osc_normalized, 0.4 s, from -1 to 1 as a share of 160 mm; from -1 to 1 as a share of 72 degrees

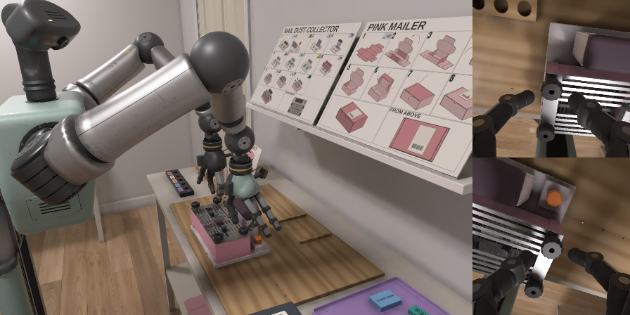R 483 -119 127, 0 1 -100, 43 -90 -1, 35, tips 0 -27 145, 23 100 131, 0 26 147, -23 102 129. L 483 97 128, 0 0 -100, 4 -100 0, 35, tips 0 27 145, 23 -102 129, 0 -26 147, -23 -98 133. Base. Camera 145 -936 614, 35 88 -32, 92 -39 -4

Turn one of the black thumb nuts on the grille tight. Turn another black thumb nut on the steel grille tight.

[0.004, -0.002, -0.090, 0.001, -0.005, 0.503, 0.44, 0.000, 0.000, 0.000, 0.000, 0.000, 0.000, 0.000, 0.000, 0.000, 0.000, 0.000, 0.000, 0.001, 0.005, -0.094, 0.000, -0.006, 0.543, 0.46, 0.000, 0.000, 0.000, 0.000, 0.000, 0.000, 0.000, 0.000, 0.000, 0.000, 0.000, 0.000, 0.000, 0.000, 0.000]
